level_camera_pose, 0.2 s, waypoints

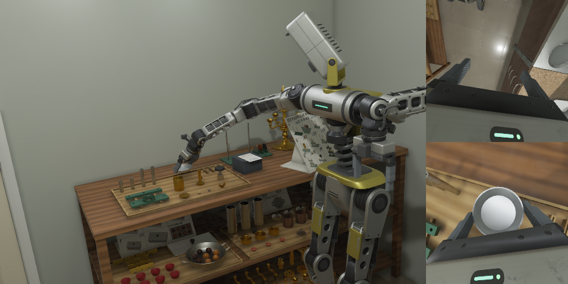R -214 701 2002, -48 81 34, 57 0 82, 105. L 415 475 1114, 0 100 0, 41 0 -91, 110. Base. Camera 774, -2 28 96, 100 9 0
R447675751452581534557500582105 L604619528500600500541500409110 B500500500

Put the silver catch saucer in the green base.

R453671751452581533557500582090
